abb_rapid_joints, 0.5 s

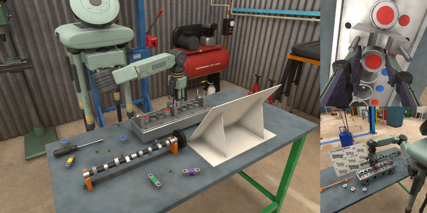R joints 25 110 -73 116 -64 95 -8, 542 250 136, 0 0 -100, -97 -24 0, 33. Torso joints 600. Base. Camera 1382 -326 652, -77 43 -47, 50 86 -3
MoveAbsJ [24.7,110.5,-73.3,115.8,-64.4,95.3,-8.5], vmax, fine, tool0;
g_MoveTo 33.4;
Set_torso [600.1];
Set_base [0.0,0.0,0.0];

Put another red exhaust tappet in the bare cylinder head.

MoveAbsJ [24.8,109.7,-74.5,116.9,-65.5,94.2,-8.1], vmax, fine, tool0;
g_MoveTo 29.7;
Set_base [0.0,0.2,0.0];
